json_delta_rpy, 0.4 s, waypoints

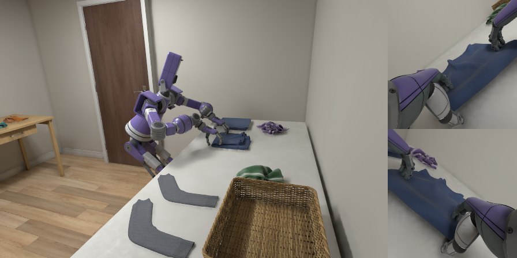R 547 -141 801, 17 2 -99, 98 14 17, 64, tips 15 7 124, 21 86 125, 4 87 125, -13 87 122. L 544 71 802, 17 -2 -98, -98 13 -18, 65, tips 15 -7 125, 21 -86 126, 4 -87 125, -12 -87 122. Base. Camera 966 -1629 1393, -34 89 -30, 94 34 -5

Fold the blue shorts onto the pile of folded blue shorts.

{"right": {"position": {"x": 1.8, "y": 0.4, "z": -3.1}, "rotation": {"roll": 0.1, "pitch": -0.5, "yaw": 0.0}, "grip": 0.57, "thumb": {"thumb_x": -0.1, "thumb_y": 6.3, "thumb_z": 0.0}, "index": {"index_x": 0.0, "index_y": -4.9, "index_z": 0.0}, "middle": {"middle_x": 0.0, "middle_y": -5.0, "middle_z": 0.0}, "ring": {"ring_x": 0.0, "ring_y": -4.0, "ring_z": 0.0}}, "left": {"position": {"x": 1.7, "y": 0.1, "z": -4.2}, "rotation": {"roll": 0.0, "pitch": -0.2, "yaw": 0.0}, "grip": 0.49, "thumb": {"thumb_x": -0.1, "thumb_y": -5.2, "thumb_z": 0.0}, "index": {"index_x": 0.0, "index_y": 4.0, "index_z": 0.0}, "middle": {"middle_x": 0.0, "middle_y": 4.8, "middle_z": 0.0}, "ring": {"ring_x": 0.0, "ring_y": 5.0, "ring_z": 0.0}}, "base": {"forward": -0.1, "left": 0.0, "turn_left": 0.0}}
